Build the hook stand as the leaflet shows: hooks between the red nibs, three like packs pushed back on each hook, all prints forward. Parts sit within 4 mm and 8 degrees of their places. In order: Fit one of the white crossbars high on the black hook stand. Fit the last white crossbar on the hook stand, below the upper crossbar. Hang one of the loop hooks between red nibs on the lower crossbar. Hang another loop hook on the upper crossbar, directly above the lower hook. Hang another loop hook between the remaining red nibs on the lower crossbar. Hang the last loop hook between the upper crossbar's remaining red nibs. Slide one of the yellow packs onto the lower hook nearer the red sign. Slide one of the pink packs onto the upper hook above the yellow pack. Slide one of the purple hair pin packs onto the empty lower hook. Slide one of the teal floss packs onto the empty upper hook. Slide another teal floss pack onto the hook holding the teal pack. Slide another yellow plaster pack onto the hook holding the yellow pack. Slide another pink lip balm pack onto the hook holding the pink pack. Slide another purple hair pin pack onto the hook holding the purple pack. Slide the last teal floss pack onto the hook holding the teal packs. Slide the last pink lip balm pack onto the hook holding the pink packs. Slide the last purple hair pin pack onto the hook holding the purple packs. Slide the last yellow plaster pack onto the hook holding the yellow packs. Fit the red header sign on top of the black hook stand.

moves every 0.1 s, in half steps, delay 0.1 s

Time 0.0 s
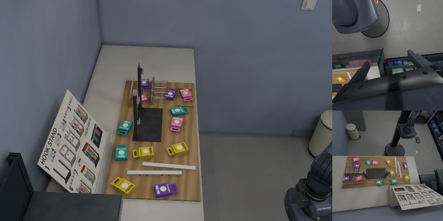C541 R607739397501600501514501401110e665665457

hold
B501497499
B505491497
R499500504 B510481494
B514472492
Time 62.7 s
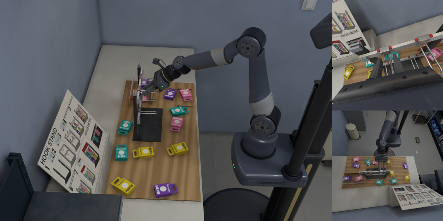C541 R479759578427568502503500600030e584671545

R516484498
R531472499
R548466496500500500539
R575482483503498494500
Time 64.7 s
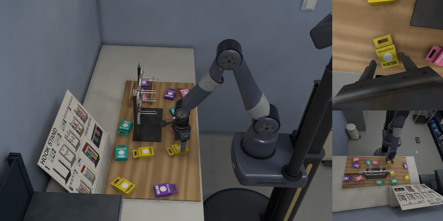C541 R523813544500600500464500593069e563680538

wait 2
R501510501
R500522503
R500530503
R500530500
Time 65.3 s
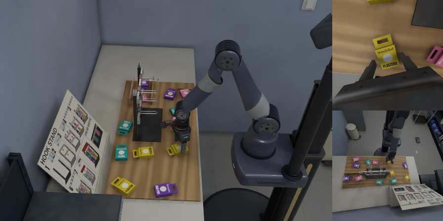C541 R524816544500600500464500593069e561681538

R500522500
R501512501
hold
hold
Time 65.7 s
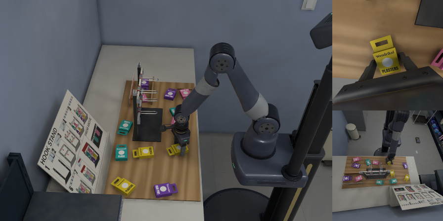C541 R523821544500600500464500593069e557684539

R501498499500500500484
R501500499
hold
R501500501
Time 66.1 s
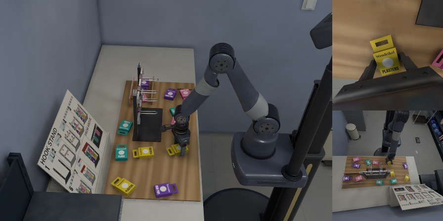C541 R523821544500600500464500593069e557685539

hold
hold
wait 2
R501490501
R501478501
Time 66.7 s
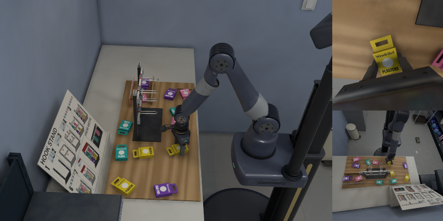C541 R523821544500600500464500593055e557685539

R501458501499500501500
R499444507497502509500
R491444536494506527500
R483454564491508544500
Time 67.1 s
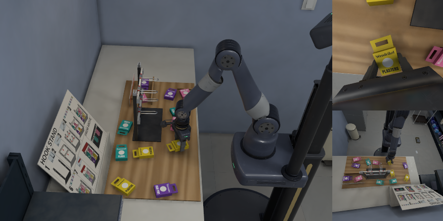C541 R523813544498600499464500593055e564679539

R482470565494508544500
R487484551495506534500
R491494536496504524500
R491496530498504523500
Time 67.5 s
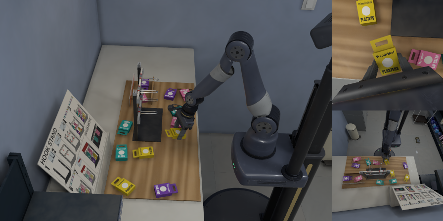C541 R520806557469595495470496595055e574675546

R492496526498504520500
R493496524498504520500
R492496526496504521500
R488496530496504524500
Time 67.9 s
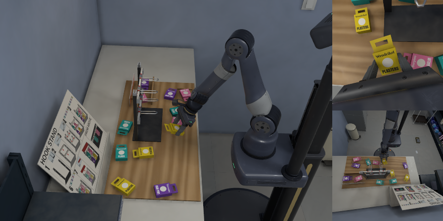C541 R518806563454589494475493596055e574676551

R484496540495506534500
R481494551494508544500
R476492568491512555500
R472492581490514565500
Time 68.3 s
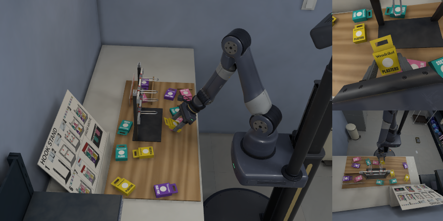C541 R515805571434575493481493598055e573680561

R468492591489514570500
R465492594489514572500
R461492587489514567500
R456494575491512558500
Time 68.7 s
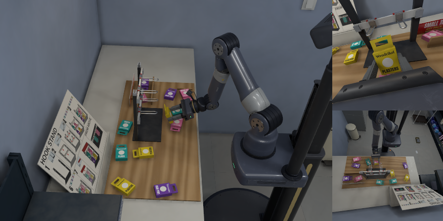C541 R507803590406533497495495600055e567700586

R459496549494508541500
R467498523496504524500
R480496506497500511500
R494498500499500504500
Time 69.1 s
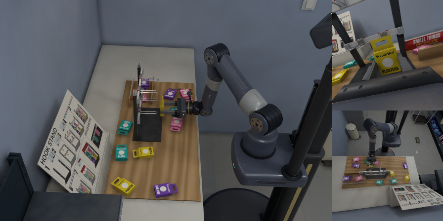C541 R499803602400502503503499600055e562717595

hold
hold
hold
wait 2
R500498497
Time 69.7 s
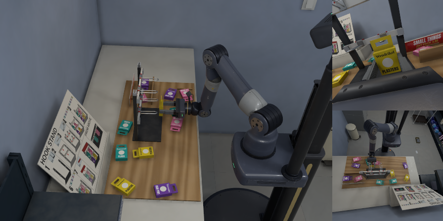C541 R498803602400501503503500600055e561718595

hold
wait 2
R490498499
R476498499500500503500
R460498501
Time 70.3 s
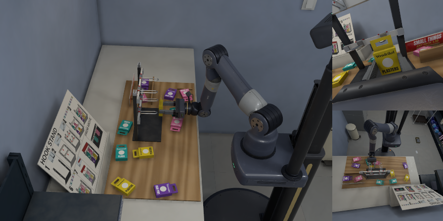C541 R497803602400501503503500600055e560718595

R449500501
R442500500
R441500501
R446500501
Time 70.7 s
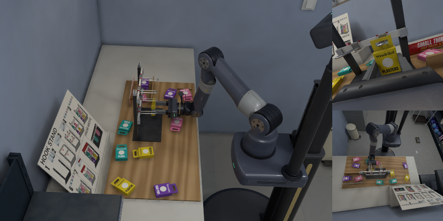C541 R486803602400500503503500600055e555719591

R453500500
R470500499
R486502500500500500511
hold
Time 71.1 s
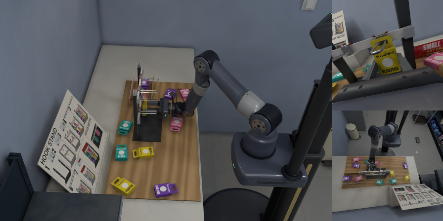C541 R476803602400500503503500600055e550721587

hold
hold
hold
hold
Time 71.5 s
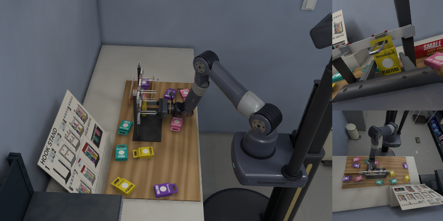C541 R476804602400500503503500600066e550721587

R511498500
R523498499
R537498499
R548498496503498497504
R555502489515484481500
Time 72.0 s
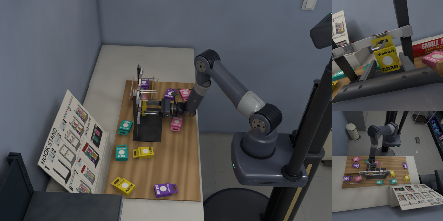C541 R480804602400500503503500600066e552721589

R556506482527470463500
R555508478537462452500
R550510476541458448500
R548510479541456445500
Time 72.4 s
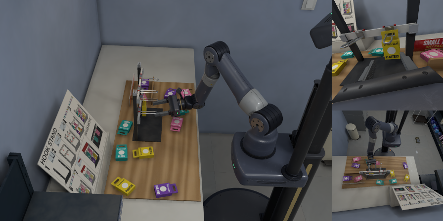C541 R492805599404524487482484597070e562709590

R548510482541458445500
R546510483541458448500
R546510483541458448500
R546508486541460448500
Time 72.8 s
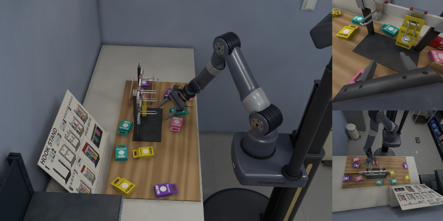C541 R502807594428564472444471577070e569694582

R545506488540460450500
R546508489538460451500
R548510490538462451500
R545512490537466452500
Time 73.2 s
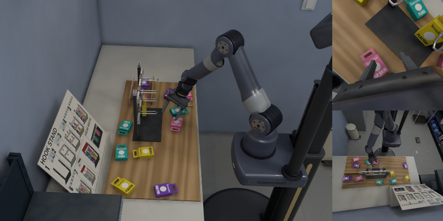C541 R512809592465591479415479548070e569686571

R541514492533470460500
R527516495523476470500
R514514497514486483500
R507508498507494493500
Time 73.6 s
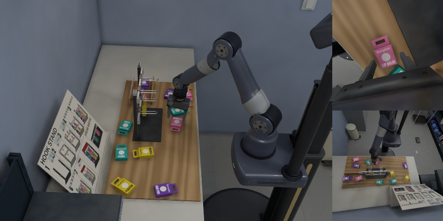C541 R521812590497600497403497524070e565686564

R503502500503498497500
hold
hold
hold
